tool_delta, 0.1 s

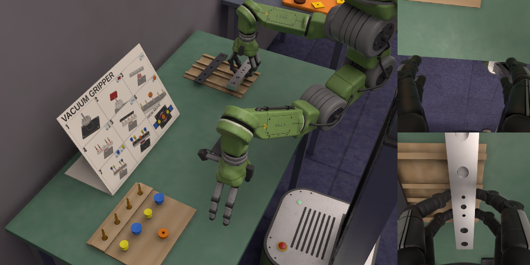R 178 1068 1400, -1 100 0, 88 1 -48, 29, tips 18 -23 146, 18 23 146, -18 23 145, -18 -23 146. L 85 929 694, 0 100 0, 42 0 91, 126, tips 18 74 147, 18 -74 147, -18 -74 147, -18 74 147. Base. Camera 1130, 0 71 70, 100 0 0

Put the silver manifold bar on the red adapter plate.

R487504494500500500486t500526488i500463481m500463481r500537482 L500500500 B500500500
